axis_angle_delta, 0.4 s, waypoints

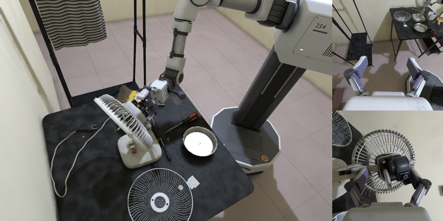R 641 -611 977, 97 -23 -3, -3 -24 97, 96. L 545 273 1061, 51 -69 -51, -81 -58 -2, 96. Camera 1068 -445 1533, -63 -12 -77, -30 95 10

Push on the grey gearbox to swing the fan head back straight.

right position: 0.0 0.0 -0.5
left position: 0.0 0.0 0.0
